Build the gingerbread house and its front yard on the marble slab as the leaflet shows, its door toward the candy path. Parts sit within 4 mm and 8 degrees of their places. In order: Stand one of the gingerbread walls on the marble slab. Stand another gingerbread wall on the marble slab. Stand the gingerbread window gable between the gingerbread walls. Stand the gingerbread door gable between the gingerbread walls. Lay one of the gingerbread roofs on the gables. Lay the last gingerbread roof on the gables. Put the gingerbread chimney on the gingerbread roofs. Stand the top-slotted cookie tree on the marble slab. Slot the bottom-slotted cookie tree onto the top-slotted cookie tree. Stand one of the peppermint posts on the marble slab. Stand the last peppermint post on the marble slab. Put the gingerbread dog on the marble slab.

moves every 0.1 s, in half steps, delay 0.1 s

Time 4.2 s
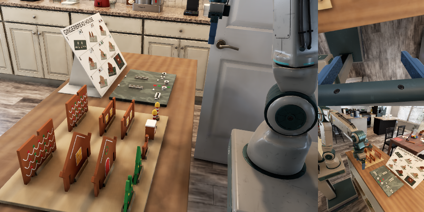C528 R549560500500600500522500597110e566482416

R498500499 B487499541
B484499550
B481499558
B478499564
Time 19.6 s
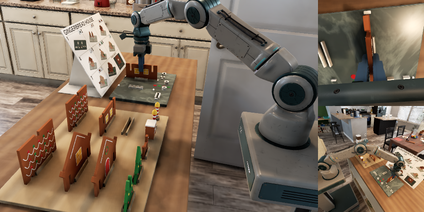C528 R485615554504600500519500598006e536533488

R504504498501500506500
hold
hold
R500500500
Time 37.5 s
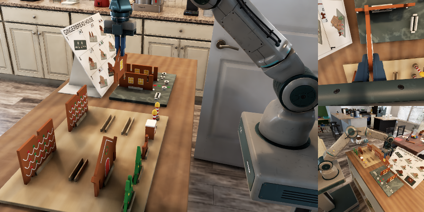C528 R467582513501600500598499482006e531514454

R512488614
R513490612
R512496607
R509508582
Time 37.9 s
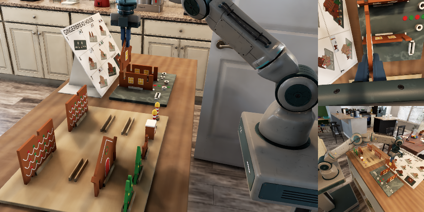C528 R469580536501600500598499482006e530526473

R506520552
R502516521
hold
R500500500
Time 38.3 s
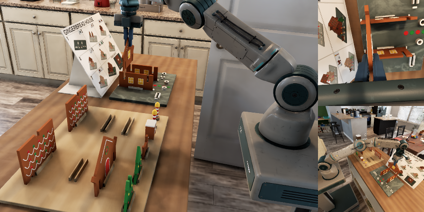C528 R470583543501600500598499482006e531532480

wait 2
R500504500
R501512498
R501524498
R501532498
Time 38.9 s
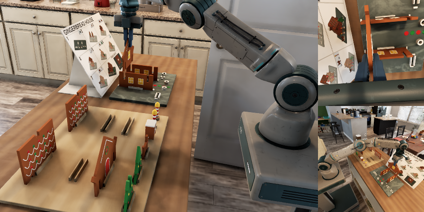C528 R470585543501600500598499482006e530531479

R500540500
R498544499
R498540499
R500534500
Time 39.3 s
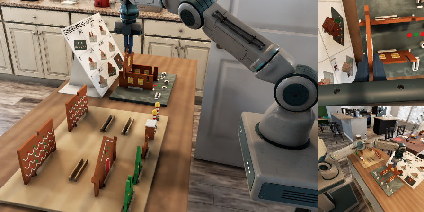C528 R470593543501600500598499482006e529532477

R500534500
R500538500e490510490
R501536498
R500528500
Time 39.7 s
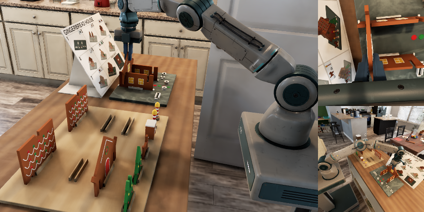C528 R470600543501600500598499482006e527534476

R500516500
hold
hold
R500500500500500500515
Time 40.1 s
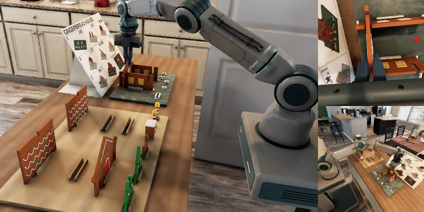C528 R470603543501600500598499482006e527534476

hold
hold
hold
R503496500
R500482500
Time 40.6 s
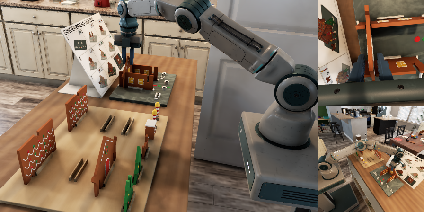C528 R470603543501600500598499482021e527534476

R500464500
R501442498
R502428491
R499438454
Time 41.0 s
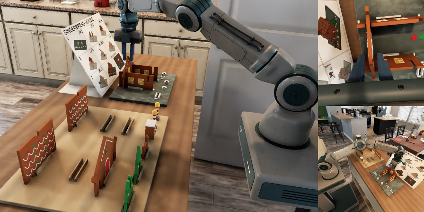C528 R470595542501600500598499482021e529531476

R499464414500500500515
R500484387
R502492384
R502498387
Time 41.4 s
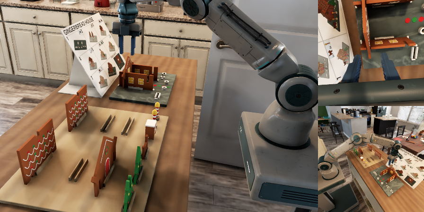C528 R470588525500600501598500482036e531517459

R502500387
R502498387
R502498387
R501498388e523466430
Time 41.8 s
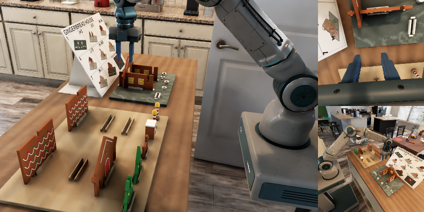C528 R470588502500600501598500481036e535507444

R501498386e523472432
R501498386e527474438
R502500387498498499500e528476443
R501498388e528478446
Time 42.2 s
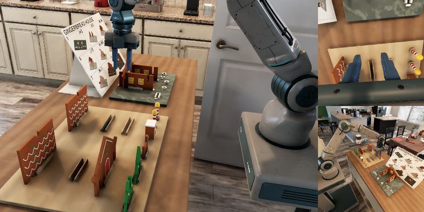C528 R470587482500600501598500482036e539502433

R500498387
R501498386
R502498387
R502500387
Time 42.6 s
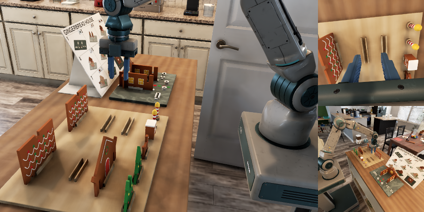C528 R470587456501600501598500482036e546498420

R501500388
R501500388
R501498388
R501498386
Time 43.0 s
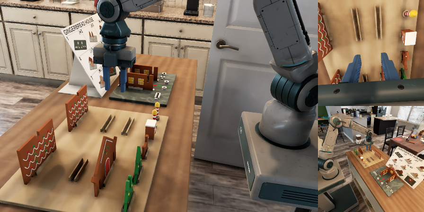C528 R470587433501600501598499482036e550497412

R501498386
R502500387
R501500388
R501504388e509514452
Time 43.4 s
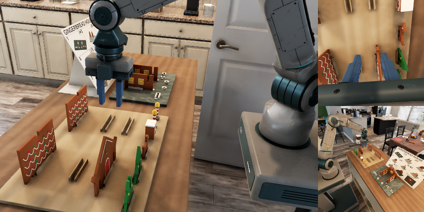C528 R470587410501600501598500482036e553498404

R501508396
R502516421
R500522450
R500518477499498502500
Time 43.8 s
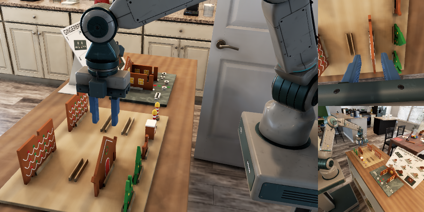C528 R470588393501600501598499482036e553500397

hold
hold
hold
hold
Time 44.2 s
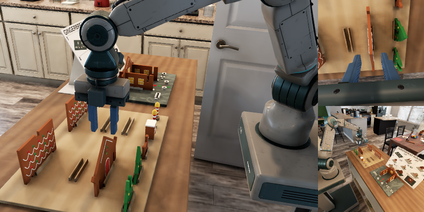C528 R470591390500600500599500483036e553501396

hold
R500516500
R500532500
R500548500
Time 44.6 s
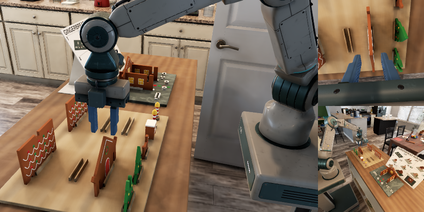C528 R470594390500600500599500483036e552502395

R499550502501502498487
R500548503
R500536500
R501520498
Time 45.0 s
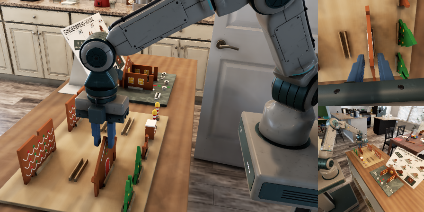C528 R470603390501600501598499482023e549505393

hold
hold
R500500500499500502477
hold
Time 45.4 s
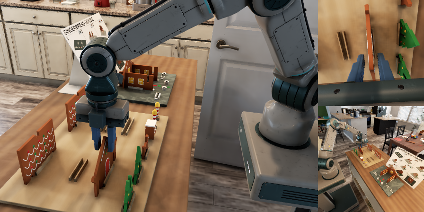C528 R470604390501600501598499482022e548506393

hold
hold
R500496500
R502482501
R501464506
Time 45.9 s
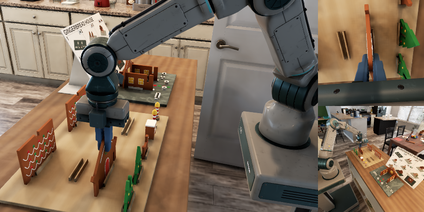C528 R470604390500600500598500482006e549505393

R503446522
R508438543
R512448574
R516466599
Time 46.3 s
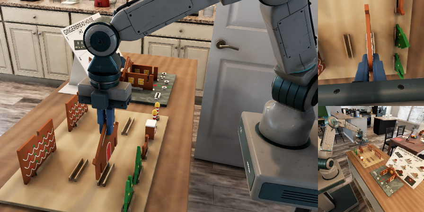C528 R471592398500600500598500482006e553499399

R518480613
R518486616
R520488617
R518490616
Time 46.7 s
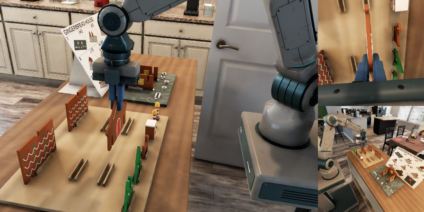C528 R475589421500600500598500482006e555494409

R518490616
R519490614e499492534
R519488614e496496535
R519488614
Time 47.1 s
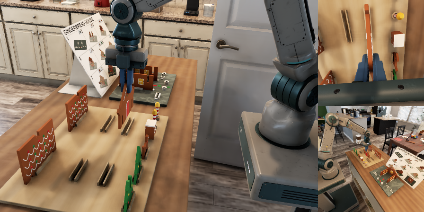C528 R479587444500600500598500482006e555492417

R518488616
R518490616
R518490613
R519490614
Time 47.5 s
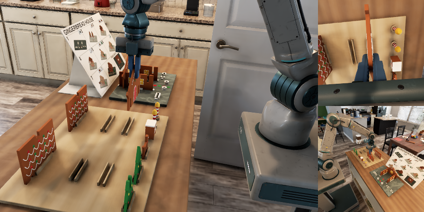C528 R483585468500600500598500482006e553492426

R519490614
R518488616
R518488616
R518490616
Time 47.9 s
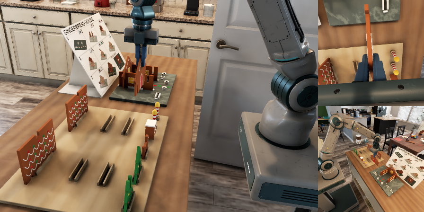C528 R487582491500600500598500482006e550494436

R519490614
R519490614
R519488614502502501500
R519490614
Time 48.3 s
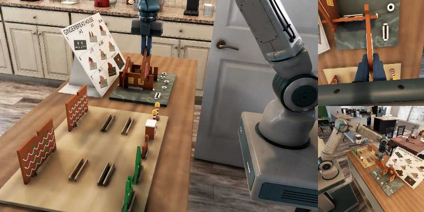C528 R492580514500600500598500482006e545499448

R518492613
R517498608
R513512582
R509520552
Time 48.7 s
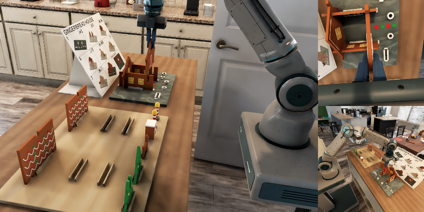C528 R495581535500600500598500482006e542506462

R503516522
hold
R500500500
hold
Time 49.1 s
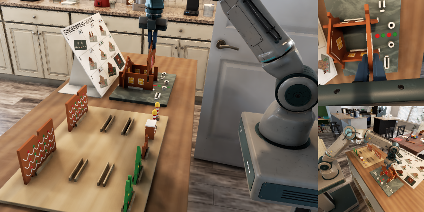C528 R496583538500600500598500482006e541508464

hold
hold
R500504500
R500512500
R500524500
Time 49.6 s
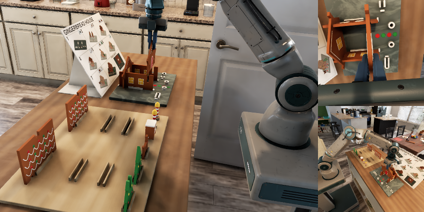C528 R496584538500600500598500482006e541508464

R500534500
R500542500
R501544498e483516500
R500540500e484514498
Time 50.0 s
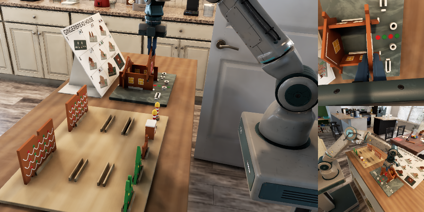C528 R496591538500600500598500482006e540509465

R500532500e489512502
R500534500e492510504
R501540498e491512506
R498536499
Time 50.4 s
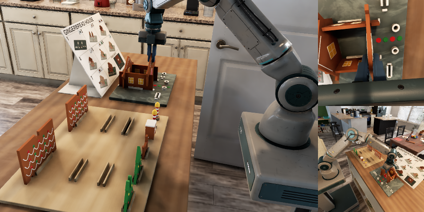C528 R496599538500600500598500482006e537513465

R500526500
R500514500
hold
hold
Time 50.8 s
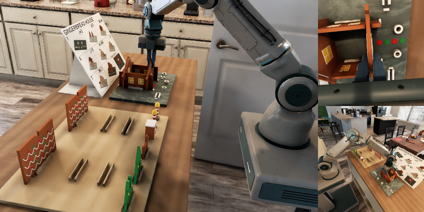C528 R496603538500600500598500482006e536514466

hold
R500500500500500500515
hold
hold
hold
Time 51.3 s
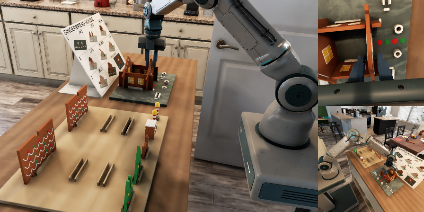C528 R495603538500600500598500482021e536514466

R502498501
R500484500
R500466500
R500444500
R496432495
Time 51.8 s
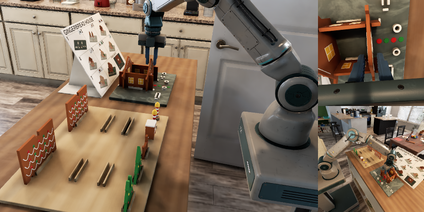C528 R496597538500600500598500482021e537512465

R477442468
R455464436500500497515
R439486414
R436498412500498500500
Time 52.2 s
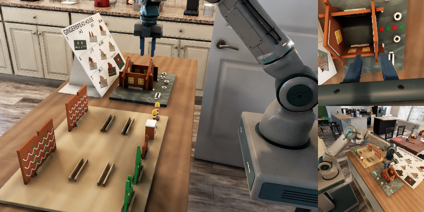C528 R490589530501600500598499482036e538509460

R439504412
R439504412
R437504410
R436504412
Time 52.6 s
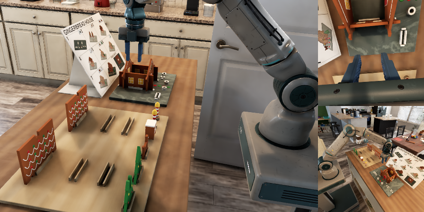C528 R475589510500600501598500482036e535509448

R436504412
R436506412
R437506410
R439504412e476522459
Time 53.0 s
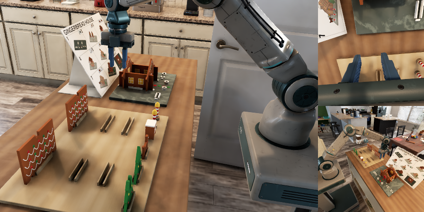C528 R462590492501600501598500482036e531511440

R439504412
R436504412
R436504412
R438504413
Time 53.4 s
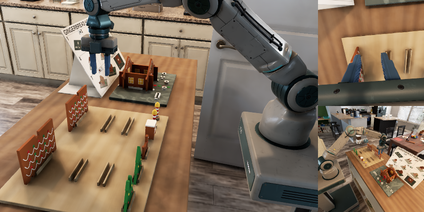C528 R449591474501600501598499482036e525517433

R439508414
R444514421
R457522440
R473526462
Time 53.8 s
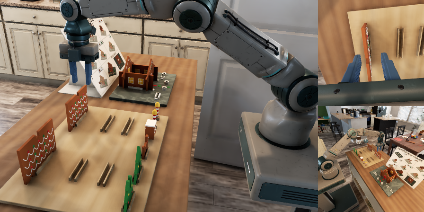C528 R437594458501600501598499483036e520526429

R488518483
hold
hold
hold
R500516500
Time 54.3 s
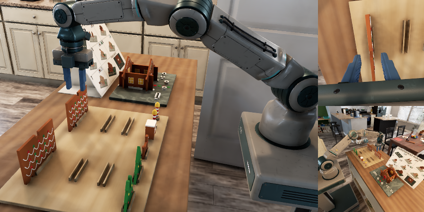C528 R436596456500600501598500483036e519527428

R500532500
R500548500
R500550500500500500486
R502546501
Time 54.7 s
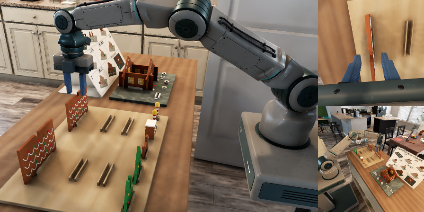C528 R436603456500600501598500482034e518530428

R500534500
R500518500
R500508500
hold
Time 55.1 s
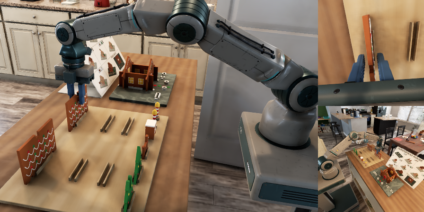C528 R436609456500600501598500482022e517531428

R502500501500500500478
hold
hold
hold
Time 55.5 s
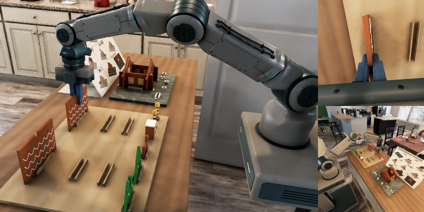C528 R436609456500600501598500482007e517531428

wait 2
R500482500
R500460500
R500434503
R504416505500498500500
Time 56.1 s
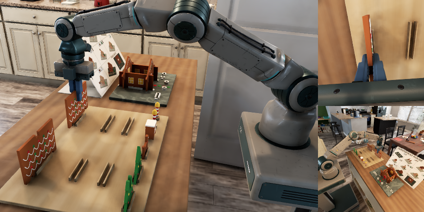C528 R436602456500600501598500483007e518529428

R506400512500494497500
R513394522498488493500
R523404540500480487500
R530420553499472482500
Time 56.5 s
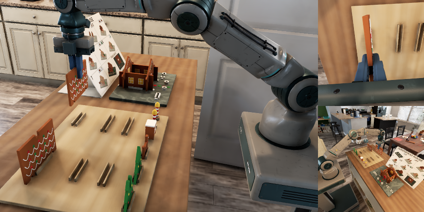C528 R438582461504600500599496491007e520526434

R538446566500466480500
R544472578500464480500
R547488580503464480500
R546496579504466481500
